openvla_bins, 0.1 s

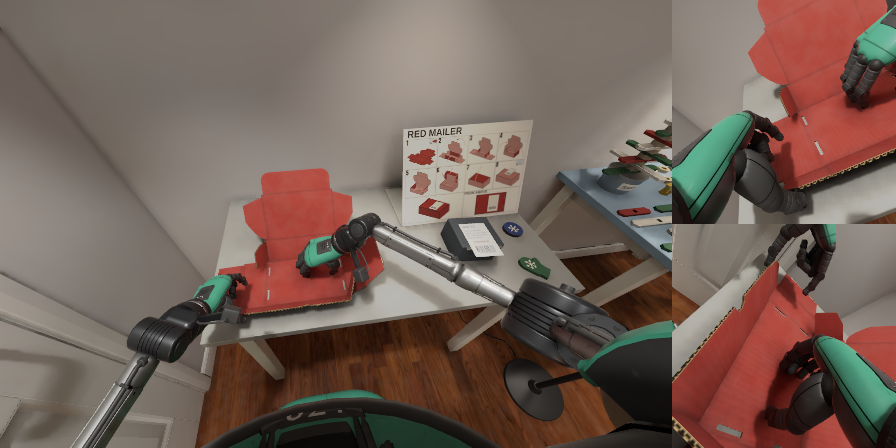R -45 134 670, -3 58 81, -100 4 -6, 52, tips 15 13 124, 21 80 125, 4 81 125, -12 81 122, -28 83 109. L -225 183 586, 23 50 83, 18 82 -54, 51, tips 15 -2 124, 15 -92 125, 6 -43 74, -10 -40 66, -22 -39 60. Base. Head -8 46. Camera 608, 0 -66 -75

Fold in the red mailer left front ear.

128 128 128 128 128 128 138 128 128 128 128 128 128 128 128 128 128 128 128 128 128 128 129 118 130 128 123 119 134 128 128 128 128 128 128 128 128 128 128 128 128 128 128 128 128 128 128 128 128
